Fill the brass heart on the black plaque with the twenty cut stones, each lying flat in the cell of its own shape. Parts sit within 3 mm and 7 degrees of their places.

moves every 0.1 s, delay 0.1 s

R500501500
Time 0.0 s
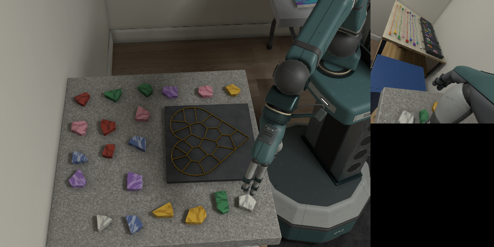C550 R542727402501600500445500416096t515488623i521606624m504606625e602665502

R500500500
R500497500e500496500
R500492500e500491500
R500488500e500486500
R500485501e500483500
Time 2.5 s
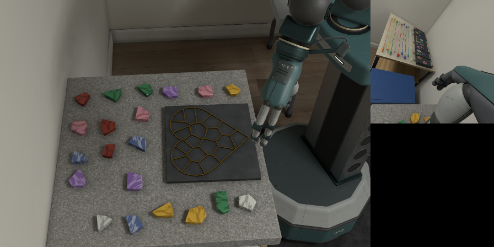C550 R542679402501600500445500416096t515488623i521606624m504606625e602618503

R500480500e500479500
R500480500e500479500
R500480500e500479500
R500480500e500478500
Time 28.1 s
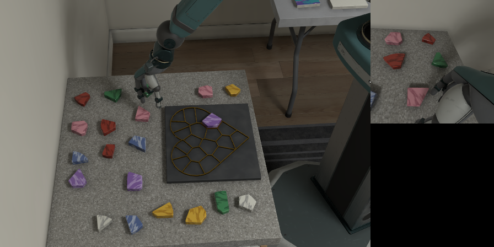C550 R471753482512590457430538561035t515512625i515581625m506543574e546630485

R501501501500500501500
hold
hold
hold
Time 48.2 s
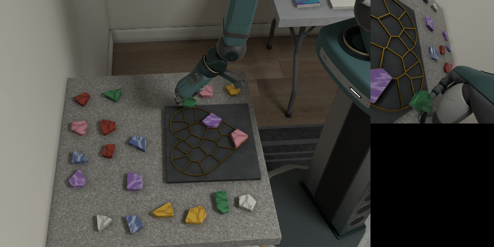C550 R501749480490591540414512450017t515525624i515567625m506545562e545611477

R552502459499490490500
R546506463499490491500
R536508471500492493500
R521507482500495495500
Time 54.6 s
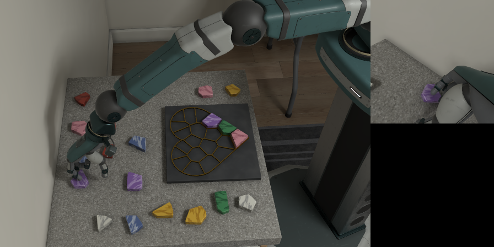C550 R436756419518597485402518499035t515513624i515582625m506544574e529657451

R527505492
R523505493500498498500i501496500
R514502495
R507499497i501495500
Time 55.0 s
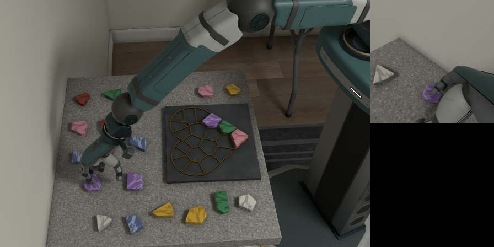C550 R446756417518597485402517496036t515513624i514583626m506544574e531647449

R502493498i501496500
R500488500500501499500i500499500
R496491507499506495500i500501500
R491498514499512490500i500502500
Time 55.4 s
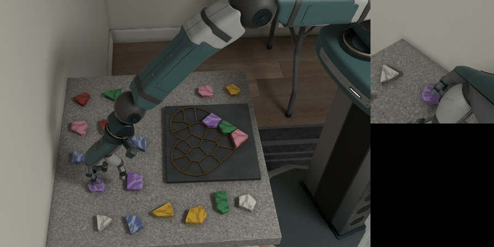C550 R447754416519597486402519496033t515513624i515578626m506544574e532644449

R488503517499515487500
R489503517499515487500
R494502511500509492500
R498501504500503497500
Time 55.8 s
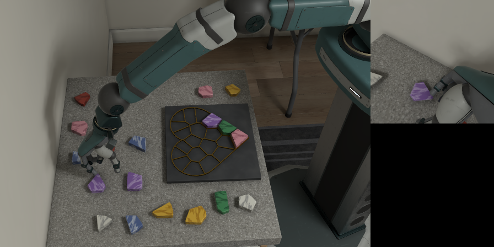C550 R444753422532593479407535514034t515513624i515580626m506544574e529652452

hold
hold
hold
hold
R497507501
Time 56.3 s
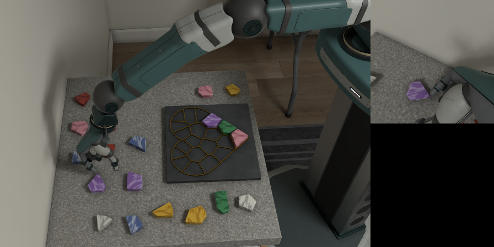C550 R444753423533592478409537517034t515513624i515580626m506544574e529654453

R495512502
R496514502
R500511500500501500500
R512507496497507501500
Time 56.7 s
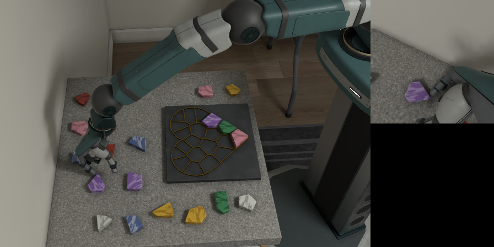C550 R442757423534592478409537517034t515513624i515580626m506544574e528659453

R523503492495512501500
R525500489495511501500
R521500488496508501500
R515501487497505501500
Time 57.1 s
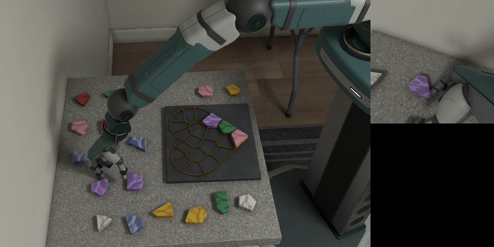C550 R450758419528591469411537527034t515513624i515580626m506544574e530650451

R512501485
R510501481499500500500
R508501478499500500500
R504499485
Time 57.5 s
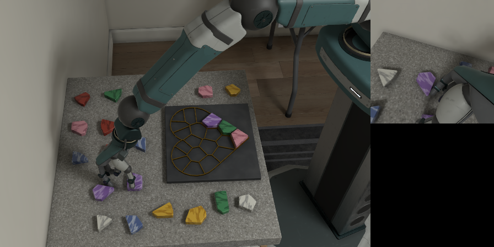C550 R455758413527590465412537529034t515513624i515580626m506544574e532645448

R502496494
R500491500500500500500
R499488500500498501500
R497491498503491502500
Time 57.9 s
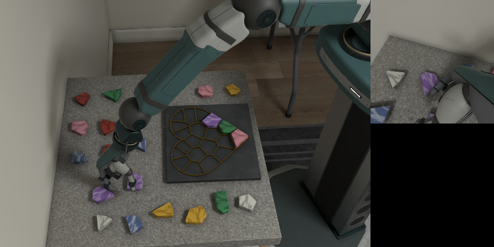C550 R456755410527590465412537528034t515513624i515580626m506544574e533644446

R494497497506482504500
R490502496508473506500
R488502494510468508500
R489503494511466510500
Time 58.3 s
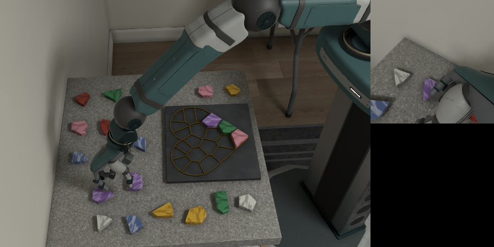C550 R452754409528594481405530504034t515513624i515580626m506544574e533644446

R490502494511465511500
R491503495512466513500
R492502495512467514500
R493502495512468516500
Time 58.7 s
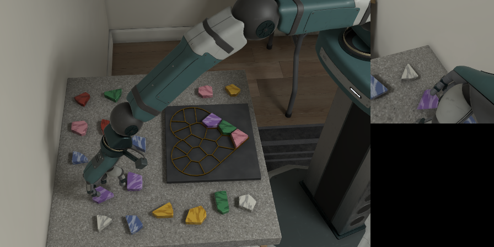C550 R448755408515599509410517461034t515513624i515580626m506544574e533648444

R494501496512469519500
R495502497512471521500
R496503498512473522500
R497505498510478521500
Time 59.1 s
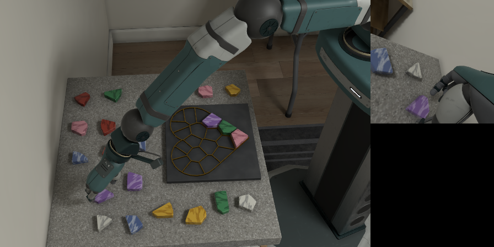C550 R444755407480594526432505427034t515513624i515580626m506544574e534646443

R498506499508484518500
R499505500504491511500
R500503500
hold
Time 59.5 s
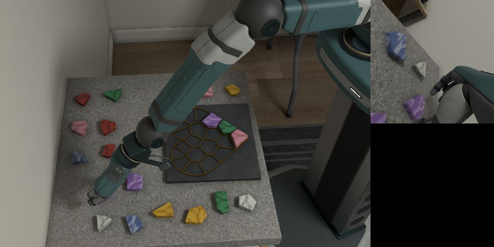C550 R442756407455585528447500415034t515513624i515580626m506544574e534646442

hold
R500501500500500500500
hold
R500504501497504496500t500505500i500495500
R499509501493511489500
R499512501492513488500t500505500i500495500
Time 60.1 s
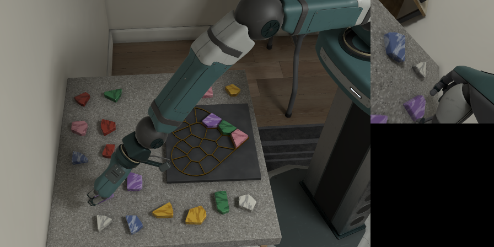C550 R442757407459587528443500418031t515515624i515578626m506544574e534646442

R500512500t500504500i500495500
R500509499t500504500i500494500
R501505499500500500500i500494500
R500502500t500501500i500498499
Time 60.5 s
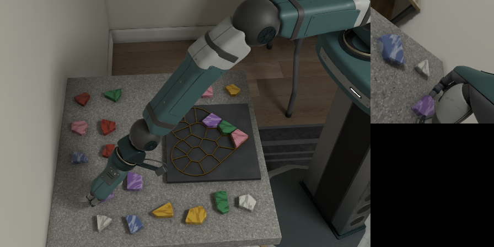C550 R443761407470592526436500423025t515519624i515573626m506544574e533650442

Rt501505500i501495499m500500499
R499501501498503498500t501509499i501491498m500500497
R498501501495509494500t501511498i501490498
R497501501491515491500t501511498i501488498m500500497
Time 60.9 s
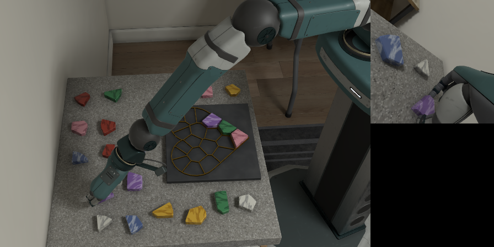C550 R443761407472593525434500425024t515519625i516572625m506544573e533651442

R496501501487520489500t501511498m500500497
R496501502485524489500m500500497
R497501503484525490500m500500497
R498501504484525491500
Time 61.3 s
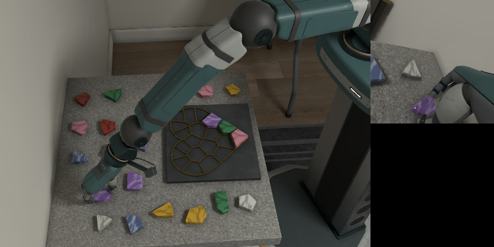C550 R442761407493599511414499448023t515520624i515572625m507544569e532653443

R498501504484525493500m500500497
R498501504484523495500
R499502503486519497500
R499497502491513498500m500500497
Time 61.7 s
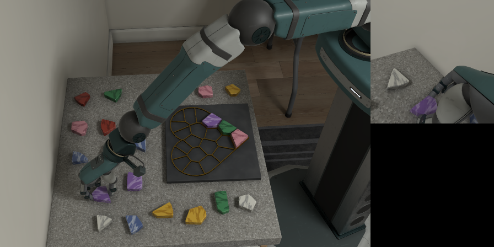C550 R441761408502599489402500481023t515520624i515572625m507544566e531653445

R500489501496506499500
R508482505499501499500
R523481512502499498500
R540485520503498496500
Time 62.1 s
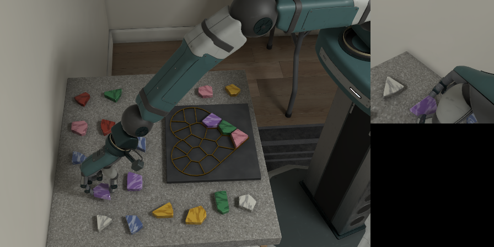C550 R444756409502599483401501489023t515520624i515572626m507544564e532648446

R553493526504498495500
R560496530505498494500
R563491531505497494500
R563490531505497494500
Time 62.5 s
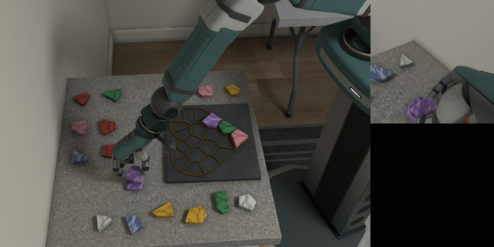C550 R466752420509599489401508486023t515520624i515571626m507544563e537629449

R563495531505498493500
R563500532505498493500
R563501532505498493500
R563501532504498493500
